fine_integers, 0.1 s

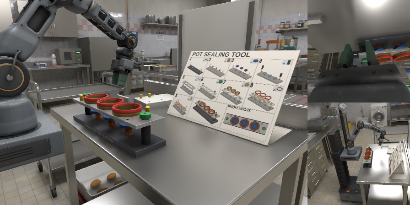R 483 78 132, -31 -3 -95, 11 -99 0, 32. Base. Camera 24 -754 273, 60 76 -24, 78 -62 -1
48255,7761,13180,30813,1713,-4851,3241,0,0,0

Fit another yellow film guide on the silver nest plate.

53278,9182,11905,30411,5614,-3136,3241,0,-2,-1
